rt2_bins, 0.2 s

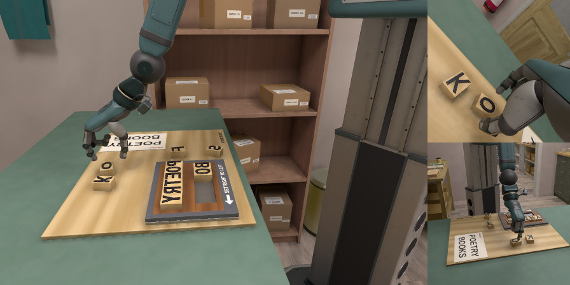R 595 -326 62, -4 -8 -100, 90 -43 0, 33, tips 15 14 124, 15 80 126, 7 43 74. Base. Camera 734 325 359, -52 -76 -39, -82 57 0

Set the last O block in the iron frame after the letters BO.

0 132 123 127 128 128 128 167 128 128 128 128 128 128 128 128 128 128 128 128
